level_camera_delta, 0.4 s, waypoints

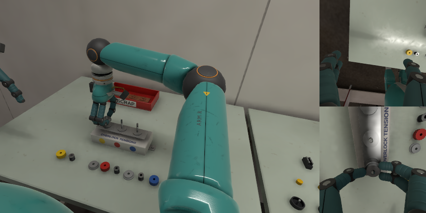R -155 404 516, -1 100 0, -27 -1 -96, 23, tips 0 -21 130, 12 19 131, -12 19 131. L -456 302 478, 0 100 0, 99 0 -15, 126, tips 0 75 145, 12 -74 147, -12 -74 147. Base. Camera 482, 4 55 84, 100 -6 0

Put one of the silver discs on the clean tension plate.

R500510500500500500485t500509495i500492497m500492497 B500500500
